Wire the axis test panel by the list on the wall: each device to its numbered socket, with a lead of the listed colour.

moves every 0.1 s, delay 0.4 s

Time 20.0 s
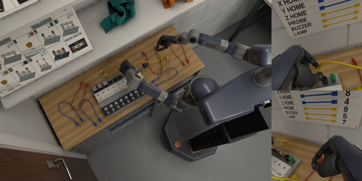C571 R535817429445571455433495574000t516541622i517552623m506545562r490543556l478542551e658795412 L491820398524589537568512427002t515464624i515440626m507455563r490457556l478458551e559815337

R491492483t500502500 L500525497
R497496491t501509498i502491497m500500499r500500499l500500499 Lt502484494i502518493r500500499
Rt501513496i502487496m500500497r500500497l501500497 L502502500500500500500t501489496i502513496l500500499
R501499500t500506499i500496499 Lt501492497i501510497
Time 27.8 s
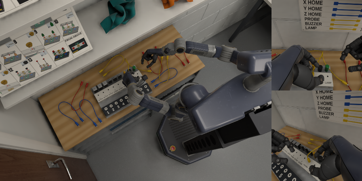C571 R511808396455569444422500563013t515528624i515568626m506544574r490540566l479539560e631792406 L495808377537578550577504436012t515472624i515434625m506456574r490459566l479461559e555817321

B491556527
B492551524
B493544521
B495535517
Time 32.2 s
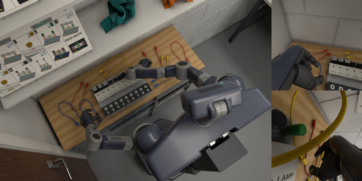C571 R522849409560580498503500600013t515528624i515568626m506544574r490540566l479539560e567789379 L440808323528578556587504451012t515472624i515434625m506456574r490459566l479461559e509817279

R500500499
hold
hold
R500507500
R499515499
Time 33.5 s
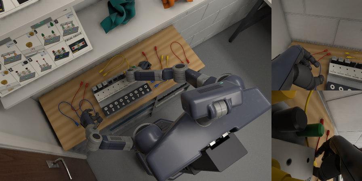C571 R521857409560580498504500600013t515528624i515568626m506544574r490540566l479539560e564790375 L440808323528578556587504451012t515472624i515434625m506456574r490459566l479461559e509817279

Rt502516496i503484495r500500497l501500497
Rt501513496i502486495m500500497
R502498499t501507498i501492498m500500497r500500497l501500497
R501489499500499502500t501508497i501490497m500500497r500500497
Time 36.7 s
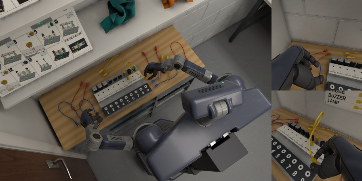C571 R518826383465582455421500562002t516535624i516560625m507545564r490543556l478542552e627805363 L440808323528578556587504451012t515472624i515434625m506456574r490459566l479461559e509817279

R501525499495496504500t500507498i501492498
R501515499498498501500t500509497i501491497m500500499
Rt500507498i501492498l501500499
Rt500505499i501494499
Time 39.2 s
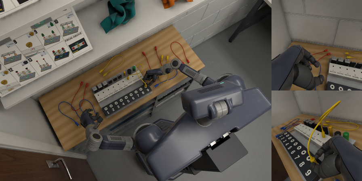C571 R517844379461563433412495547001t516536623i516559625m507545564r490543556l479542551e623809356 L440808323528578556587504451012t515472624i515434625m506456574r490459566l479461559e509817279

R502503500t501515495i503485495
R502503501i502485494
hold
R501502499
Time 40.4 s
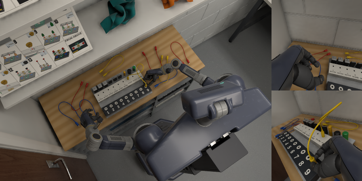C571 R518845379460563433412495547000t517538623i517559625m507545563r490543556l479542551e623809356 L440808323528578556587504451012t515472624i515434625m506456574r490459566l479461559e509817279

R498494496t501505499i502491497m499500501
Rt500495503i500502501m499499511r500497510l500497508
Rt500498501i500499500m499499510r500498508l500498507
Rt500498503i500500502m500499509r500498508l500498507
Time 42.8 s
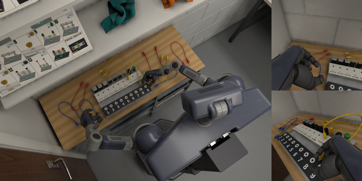C571 R516841376461565434414499551008t515530624i516564626m506543574r490540566l479539560e624809355 L440808323528578556587504451012t515472624i515434625m506456574r490459566l479461559e509817279

hold
Rt500498500i499502500
hold
Rt500498500
Ri500501500
R503498503
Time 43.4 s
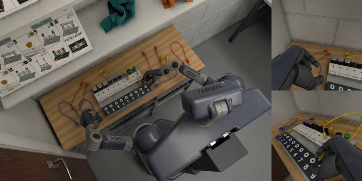C571 R516841376461564434414500551008t515530624i516564626m506543574r490540566l479539560e625809356 L440808323528578556587504451012t515472624i515434625m506456574r490459566l479461559e509817279

R508495511
R513492520
R518487527
R516478520
R508467499e511492507
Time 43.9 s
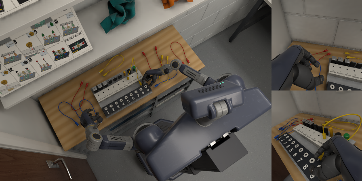C571 R517840378461564434414500551011t515528624i515565625m506543574r490540566l479539560e625808356 L440808323528578556587504451012t515472624i515434625m506456574r490459566l479461559e509817279

R500459480e511494503
R496457472
R495458470
R494460469
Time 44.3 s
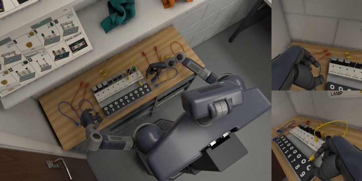C571 R523833386461564434414500551011t515528624i515565626m506543574r490540566l479539560e627806361 L440808323528578556587504451012t515472624i515434625m506456574r490459566l479461559e509817279

R495469475
R498484487
hold
hold
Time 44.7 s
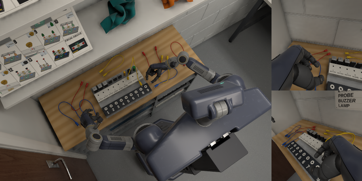C571 R521814375461564434414499551011t515528624i515565626m506543574r490540566l479539560e631804361 L440808323528578556587504451012t515472624i515434625m506456574r490459566l479461559e509817279

hold
B500498500
R500500499 B501493498
B502485495
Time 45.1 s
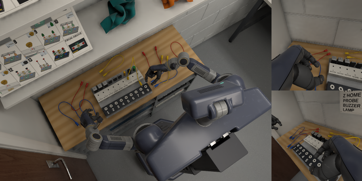C571 R520808370461564434414500551011t515528624i515565626m506543574r490540566l479539560e631803363 L440808323528578556587504451012t515472624i515434625m506456574r490459566l479461559e509817279

B503476492
B504467490
B505459488
B506453486
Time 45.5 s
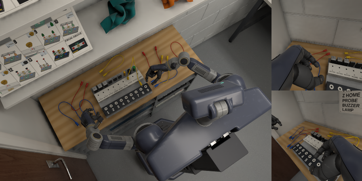C571 R521808371461564434414500551011t515528624i515565626m506543574r490540566l479539560e632803363 L441808325528578556587504451012t515472624i515434625m506456574r490459566l479461559e510817279

B506447483
B507441482
B507437481
B507434480
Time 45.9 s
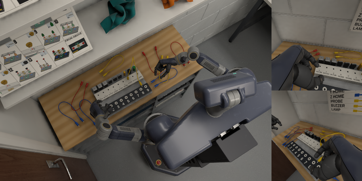C571 R537809382459564436416500554011t515528624i515565626m506543574r490540566l479539560e645803370 L455808339530578555585504448012t515472624i515434625m506456574r490459566l479461559e520817290

B507432478
B508430478
B508430479
B508432479
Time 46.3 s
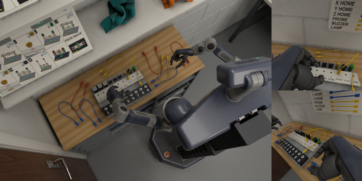C571 R563809400455564438419500558011t515528624i515565626m506543574r490540566l479539560e669803381 L479808361533578553582504443012t515472624i515434625m506456574r490459566l479461559e540817307

B507434479
B507437481
B507442482
B506447484
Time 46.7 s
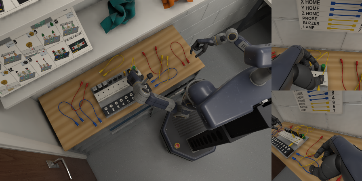C571 R595809418451564441423500564011t515528624i515565626m506543574r490540566l479539560e699803392 L508808385536578551578504438012t515472624i515434625m506456574r490459566l479461559e566817327

B505453486
B505460488
B504468489
B503476492
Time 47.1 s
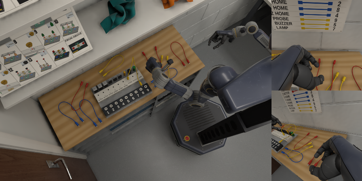C571 R624809433447564444427499568011t515528624i515565626m506543574r490540566l479539560e728803401 L536808405539578548575504434012t515472624i515434625m506456574r490459566l479461559e591817344

B502484495
B501492498
hold
hold
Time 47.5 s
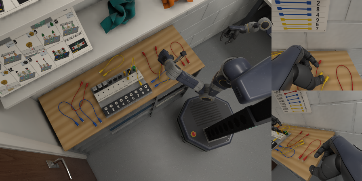C571 R643809441446564446429499571011t515528624i515565626m506543574r490540566l479539560e746803406 L553808416540578547572504431012t515472624i515434625m506456574r490459566l479461559e607817354

hold
hold
hold
L489502491498497502500
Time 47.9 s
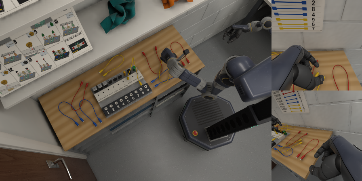C571 R645809442445564446429499571011t515528624i515565626m506543574r490540566l479539560e751803407 L556808417541578547572504431012t515472624i515434625m506456574r490459566l479461559e611817357

L477506483495494505500
L475507482492491507500
L478506484489489508500
L482504486488488508500
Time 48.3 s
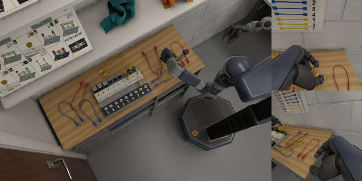C571 R645809442445564446430500571011t515528624i515565626m506543574r490540566l479539560e751803407 L556808417541579547572504431012t515472624i515434625m506456574r490459566l479461559e611817357

L484504488488488508500
L484504489488488508500
L484504489487488507500
L485504490487488506500
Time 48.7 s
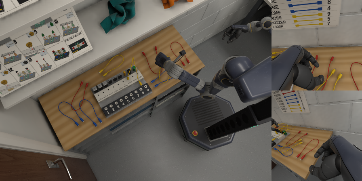C571 R645809442445564446430500571011t515528624i515565626m506543574r490540566l479539560e751803407 L544812410526588540581503441012t515472624i515434625m506456574r490459566l479461559e609817358

L486504490487488506500
L486505491486488505500
L486505491486488505500
L486504491486488504500
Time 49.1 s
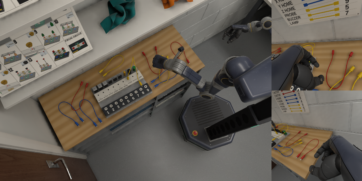C571 R645809442445564446430500571011t515528624i515565626m506543574r490540566l479539560e751803407 L536814404510596526590503457012t515472624i515434625m506456574r490459566l479461559e609817358

L486504491486488503500
L485505491486488503500
L486506491485488502500
L486505491485488501500
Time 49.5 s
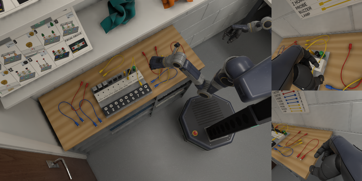C571 R645809442445564446430500571011t515528624i515565626m506543574r490540566l479539560e751803407 L530816400499600507596502473012t515472624i515434625m506456574r490459566l479461559e607816360

L485505492486488501500
L484506492486488500500
L484506491486488499500
L484506491486489499500
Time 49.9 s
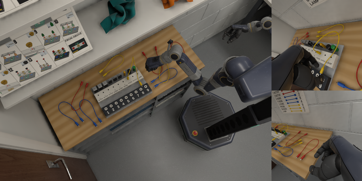C571 R645809442445564446430500571011t515528624i515565626m506543574r490540566l479539560e751803407 L523819396497599484600501491012t515472624i515434625m506456574r490459566l479461559e602815364

L484507491485489499500
L484508490486488498500
L483508489486488497500
L482510489486488496500
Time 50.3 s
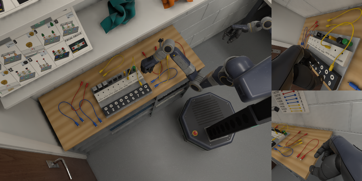C571 R645809442445564446430500571011t515528624i515565626m506543574r490540566l479539560e751803407 L516821391502593464600501509012t515472624i515434625m506456574r490459566l479461559e595813370

L483514491487488496500
L489520494487488495500
L495526497488489495500
L499531499490491496500
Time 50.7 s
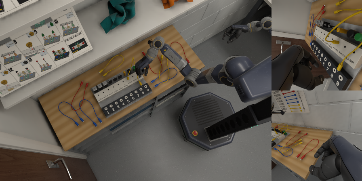C571 R645809442445564446430500571011t515528624i515565626m506543574r490540566l479539560e751803407 L509825387514583446596501526012t515472624i515434625m506456574r490459566l479461559e587808375

L500531500493494496500
L501519500497497498500
L501506499
hold
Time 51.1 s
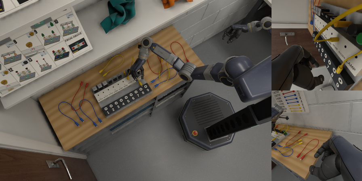C571 R645809442445564446430500571011t515528624i515565626m506543574r490540566l479539560e751803407 L505834384531570435590500543012t515472624i515434625m506456574r490459566l479461559e578801382

hold
hold
L503507500
L505514500
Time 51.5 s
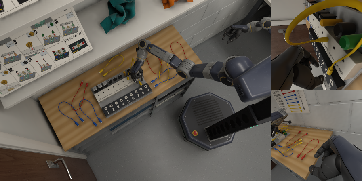C571 R645809442445564446430500571011t515528624i515565626m506543574r490540566l479539560e751803407 L505841384535566433588500547012t515472624i515434625m506456574r490459566l479461559e574797385

L504515499500499500500
L502513499
L501510499
L501508499501500500500
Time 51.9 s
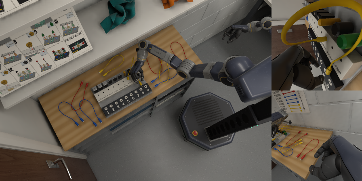C571 R645809442445564446429500571011t515528624i515565626m506543574r490540566l479539560e751803407 L506843384535566433588500547012t515472624i515434625m506456574r490459566l479461559e574798385

L501504499
L501501499
hold
hold
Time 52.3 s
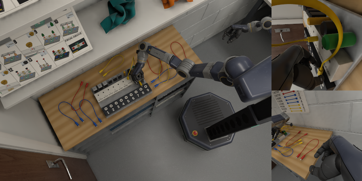C571 R645809442445564446430500571011t515528624i515565626m506543574r490540566l479539560e751803407 L506849384536566434588500547012t515472624i515434625m506456574r490459566l479461559e574797385

Lt500496500i500505500
Lt500495500
Lt500495500i501506500
Lt500495500i501506500
Lt500496500i501506500
Lt500498499i500503499
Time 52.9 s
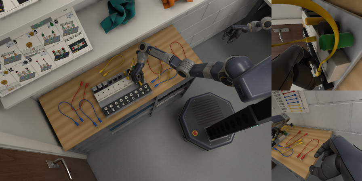C571 R645809442445564446429500571011t515528624i515565626m506543574r490540566l479539560e751803407 L506849384536566434588499547011t515471624i515435626m506456574r490459566l479461559e573797385

Lt501491497i501509496m500500498r500500498l500500499
Lt502485495i503515494m500500497r500500497l500500497
L501498499t502483494i503516494m500500497
L501489499502501501500t502483494m500500497r500500497
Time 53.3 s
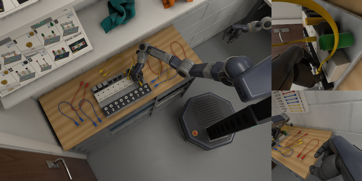C571 R645809442445564446430500571011t515528624i515565626m506543574r490540566l479539560e751803407 L506849384536566434588499547003t515466625i516440626m506456574r490459566l479461559e573797385

L501480499504503503500i502516494m500500497r500500497l501499498
L502478499509506505500m500500497l501499498
L503480498513509506500m500500497r500500497l501499498
L503482497515510506500m500500497l500500498
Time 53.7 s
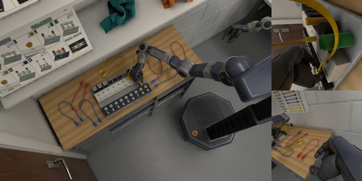C571 R645809442445564446430500571011t515528624i515565626m506543574r490540566l479539560e751803407 L506849384536566434588499547002t515466624i517442625m506456572r490460564l479461557e574797385

L503483497515510505500m500500497r499500497l500500498
L502484498515510505500
L502485498515510505500m500500497r500499498l500499498
L502486497516510504500
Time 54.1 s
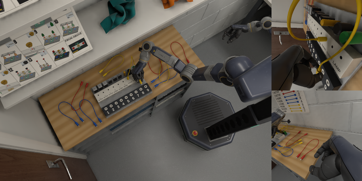C571 R645809442445564446429500571011t515528624i515565626m506543574r490540566l479539560e751803407 L506841385526576441592500540001t515465624i516442625m506456568r491460561l479460554e581805379

L502487496516510503500
L503488494516510503500m500499499r499499499l500499499
L505489493516510503500
L506490493517510502500
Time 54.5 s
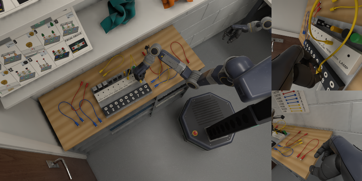C571 R645809442445564446429500571011t515528624i515565626m506543574r490540566l479539560e751803407 L507835384512590457597499525001t515465624i516442625m507456565r490460558l479459552e590811372

L507491492517510501500r500499499
L507493491516510500500
L508494491516510499500
L508495491517510498500
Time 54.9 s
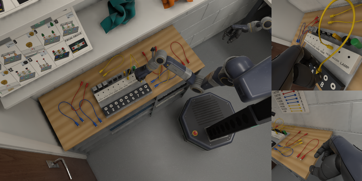C571 R645809442445564446429500571011t515528624i515565626m506543574r490540566l479539560e751803407 L508831383502598479600500509002t515465624i516442625m507455563r490458556l478458551e596814366

L508496491517510498500
L509498490516510498500
L509500490516510497500
L507503491517510496500
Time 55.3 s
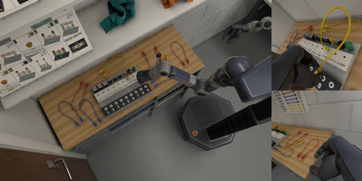C571 R645809442445564446429500571011t515528624i515565626m506543574r490540566l479539560e751803407 L511828381501600503600499494002t515465624i516442625m507455563r490457556l478458551e601815362

L505507492517510496500
L503511494516510495500
L501513497515510495500
L499515498515510494500
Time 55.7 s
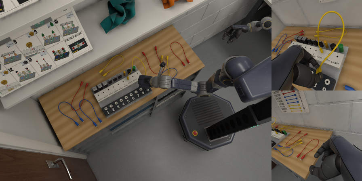C571 R645809442445564446429500571011t515528624i515565626m506543574r490540566l479539560e751803407 L514827378506596527598499479002t515465624i516442625m507455563r490457556l478458551e603816360

L499517497515510494500
L499520498511507495500
L500521499506504497500
L501513499503502499500
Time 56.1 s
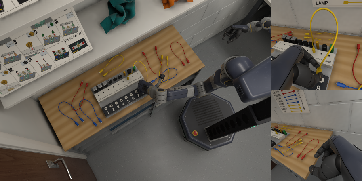C571 R645809442445564446430500571011t515528624i515565626m506543574r490540566l479539560e751803407 L516831376518586547593500464002t515465624i516442625m507455563r490457556l478458551e599815359

hold
hold
hold
Lt503484495r500499500
